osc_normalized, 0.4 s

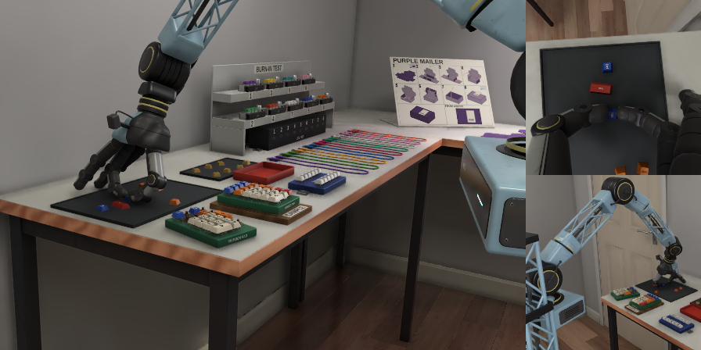R 794 -129 4, 15 33 -93, 92 -40 1, 11, tips 0 -19 156, 30 112 167, 0 15 159, -30 126 156. Camera 286 900 340, 21 -95 -24, -97 -23 4

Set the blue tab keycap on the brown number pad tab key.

[0.000, -0.001, 0.048, 0.000, 0.000, 0.000, 0.91, 0.000, 0.000, 0.000, 0.000, 0.000, 0.000, 0.000, 0.000, 0.000, 0.000, 0.000, 0.000]
